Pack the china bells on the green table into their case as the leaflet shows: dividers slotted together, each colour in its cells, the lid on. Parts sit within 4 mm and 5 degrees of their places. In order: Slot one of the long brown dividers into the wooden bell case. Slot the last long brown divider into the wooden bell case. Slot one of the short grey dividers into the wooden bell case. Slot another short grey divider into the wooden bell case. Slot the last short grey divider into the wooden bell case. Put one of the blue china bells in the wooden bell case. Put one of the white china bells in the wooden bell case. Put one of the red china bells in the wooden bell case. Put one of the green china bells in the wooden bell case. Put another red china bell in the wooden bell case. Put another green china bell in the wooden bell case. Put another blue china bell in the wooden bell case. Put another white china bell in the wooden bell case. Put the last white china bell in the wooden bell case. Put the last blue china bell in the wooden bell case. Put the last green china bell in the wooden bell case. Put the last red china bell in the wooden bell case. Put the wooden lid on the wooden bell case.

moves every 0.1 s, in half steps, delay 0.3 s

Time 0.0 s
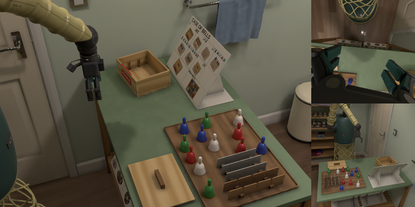C538 R430714543500600500486500599112e388577463

hold
R500496500
R500486500e500486500
R500474500e500472502
R500462500e500460502
R498452500e500456498
R500444500e497452495
R500448500e497454496
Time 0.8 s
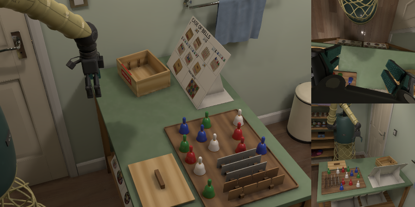C538 R430709543500600500486500599112e388574463

R500456500e500458500
R500460500e500458500
R500460500e500458500
R498458500e500458500
R498458500e500458500
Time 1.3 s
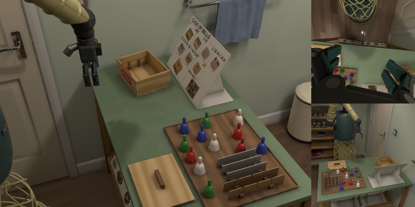C538 R430695543500600500486500599112e387560462

R500458500e500458500
R500460500e500458500
R500460500e500458502
R500460500e500458502
R500464500e503460504
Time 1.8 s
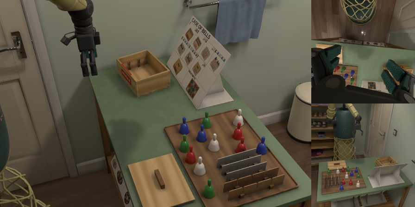C538 R430685543500600500486500599112e387551462

R500476500e505468505
R500490500
hold
hold
hold
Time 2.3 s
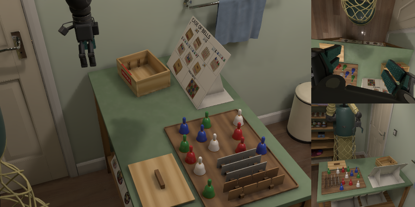C538 R430676543500600500486500599112e388540463

hold
hold
B502500506
B507500518
B512500531
R503502505 B516501544
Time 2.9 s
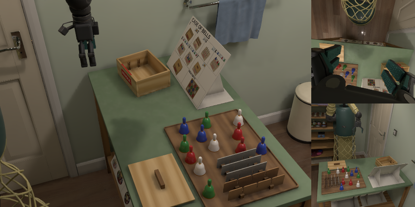C538 R430676543500600500486500599112e388540463

B520501555
B523501563
R498500500 B526502569
R498500500 B528502575
B528502574
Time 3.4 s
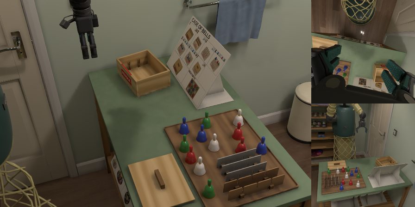C538 R427676559500600500474500596112e396540474

B528502574
B527502571
B524502564
B521501554
B517501543
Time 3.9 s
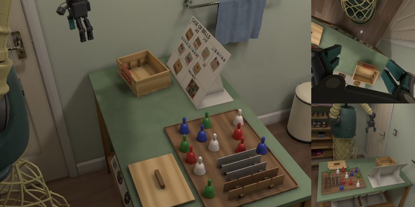C538 R413676594500600500446500584112e409540506

B512501533
R502498498 B507500519
hold
R501498496
hold
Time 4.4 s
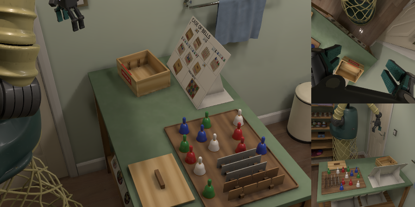C538 R402676611500600500433501574112e412540521

hold
hold
R516506487e527502492
R533512471500502500493e552502483
R556520454500506500500e554500474
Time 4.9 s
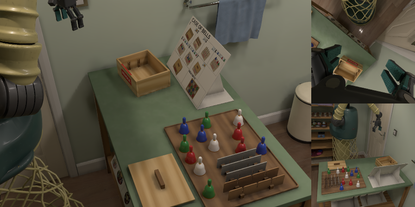C538 R401676612500600500432500574112e412540522

R571528440500506500491
R576530433500506500500
R578530433500506500495
R580532432500506500500
R582532432500506498496e541498469
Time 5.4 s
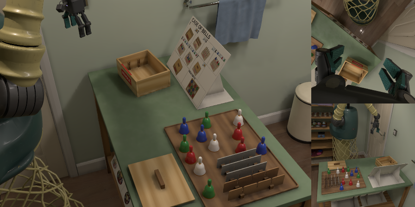C538 R412681603500600500434500576100e423540516

R580532432500506498500e541500469
R578530433498506498495e537502470
R578532433498506498500e535504470
R580532432500506498496e537504470
R582532432500506498500
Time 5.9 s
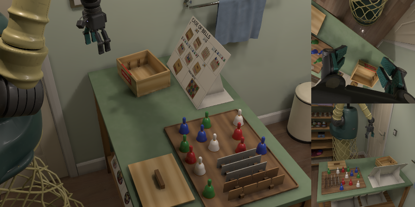C538 R433689584500600501439499579091e435539507

R580530432500506498496
R580530432500506498500
R580530432500508498495e541512469
R580532432498508498500e542514469
R582532432498506498496e543516471
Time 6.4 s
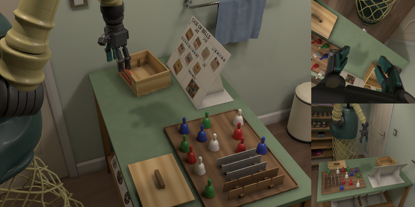C538 R457699563500600500444499583078e449542496

R582532432500506498500e541516471
R582530432500506498495e541516469
R580530432500506498500e542520467
R582530432498506498496e542522465
R582532432498506498500e541524463
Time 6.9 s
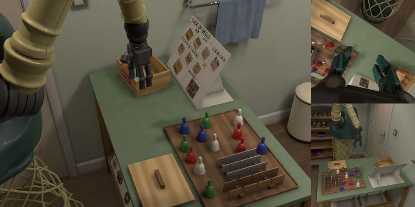C538 R476707547499600500449499586068e460546488

R580530432500506498495e541526461
R580530434499506496500e542526458
R582530432499506496496e542528458
R582530432500506498500e540532457
R584530431500508498495e539534453
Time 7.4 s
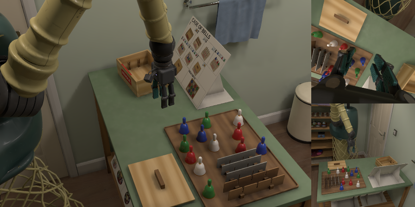C538 R498716528499600500453499588053e473553476

R582530434498508498500e539536451
R580530432498506498496
R580530432500506498500
R580530432500506498495
R582530432500506498500
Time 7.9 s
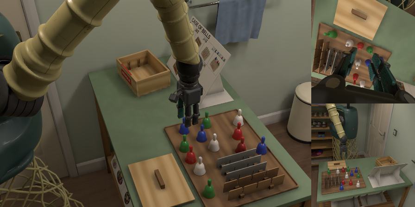C538 R522725508499600500459500591041e487564458

R580530434500506498496e532548446
R580530432500506498500e529550445
R580530432500506498496e528550449
R576528435500506498500e525550454
R569526441498506498500e522548459
